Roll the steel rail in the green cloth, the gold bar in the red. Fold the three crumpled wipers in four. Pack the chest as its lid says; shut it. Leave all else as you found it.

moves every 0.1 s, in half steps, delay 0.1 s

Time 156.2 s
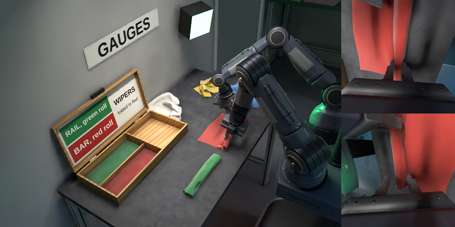C539 R570757555539589474427547550045e609657568 L554766527482598512581522445018e563642479

R504494498520500530500 L500500500479502468500
R505496497522500531500 L498500501479500468500
R505496497522500531500 L499498503479500468500
R505496497521500530500 L498496501479500468500
R505498497521500530500 L498496501478500469500
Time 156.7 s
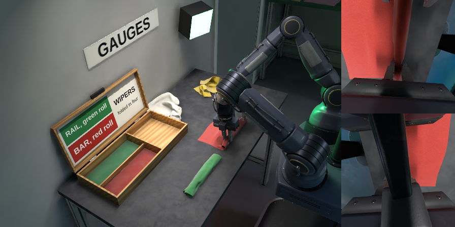C539 R571756554512599492418514556045e620643563 L554766528511599492582486444018e546655474

R504500496520500530500 L496498502478500469500
R504500496521500532500 L496498502479500468500
R505498497520500530500 L496498502480500470500
R504500496521500530500 L498498501481500471500
R504502496521500528500 L498500501479500472500
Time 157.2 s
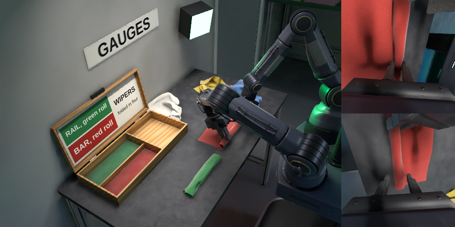C539 R572756554481597513420477555045e625634551 L553765529542586472571450451018e539670480

R505506493517500525500 L496498500480500474500
R506504495514500524500 L496496502483500475500
R504502498516500523500e449552291 L498494501484500477500
R496502502517500525500 L500492500484500477500
R490510507517500525500 L501492502487500479500
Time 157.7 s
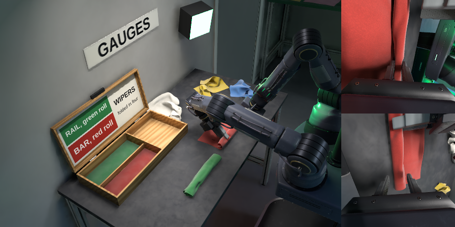C539 R572758553460588527428452549045e616636507 L551764529560568459557427462018e538686488

R487518511514500520500
R486522512509500513500 L502496499498500496500
R487524511504500507500
R488522508
hold
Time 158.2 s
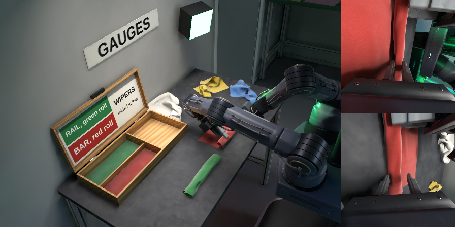C539 R569763555449579534435439545045e605657484 L551764529565562456551421466018e539692490

R500502500 L502498499
hold
hold
R503500501500500500462
hold
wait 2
